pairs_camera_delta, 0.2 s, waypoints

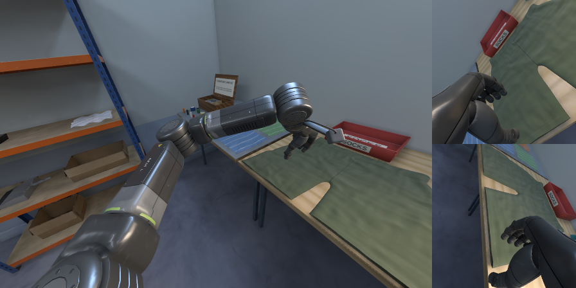R 416 270 219, 11 84 53, 1 -53 85, 62, tips 14 8 125, 21 85 126, 4 85 125, -12 86 122, -27 87 110. L 266 27 482, 0 72 69, -87 34 -35, 62, tips 15 -9 124, 21 -85 126, 4 -86 126, -12 -86 122, -27 -88 109. Base. Head 42 25. Camera 1289, -11 -84 -53

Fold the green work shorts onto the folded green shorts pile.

R: position x=-50 y=-36 z=+51 rotation rx=-1.2 ry=-10.8 rz=-6.7 grip=+1 thumb thumb_x=+0 thumb_y=+0 thumb_z=+0 index index_x=+0 index_y=-1 index_z=+0 middle middle_x=+0 middle_y=+0 middle_z=+0 ring ring_x=+0 ring_y=+0 ring_z=+0 little little_x=+0 little_y=+3 little_z=-1 | L: position x=-20 y=-13 z=+37 rotation rx=+3.6 ry=+3.1 rz=+3.7 grip=+1 thumb thumb_x=+0 thumb_y=+0 thumb_z=+0 index index_x=+0 index_y=+0 index_z=+0 middle middle_x=+0 middle_y=+1 middle_z=-1 ring ring_x=+0 ring_y=+0 ring_z=+0 little little_x=+0 little_y=+0 little_z=+0 | head pan=-0.2 tilt=+0.1
